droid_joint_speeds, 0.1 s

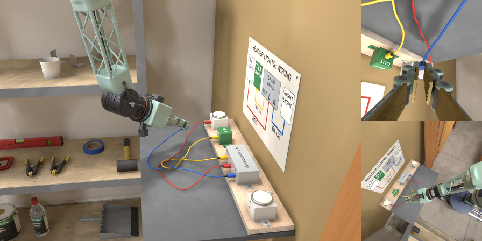R joints -28 53 116 -16 -45 4, 835 506 103, 61 56 -56, -67 75 1, 10. Torso joints 221. Camera 694 -598 689, 11 88 -46, 99 -12 0

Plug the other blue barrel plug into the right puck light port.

[0.18, -0.06, 0.23, 0.30, -0.13, -0.13, 1.00, 0.000]
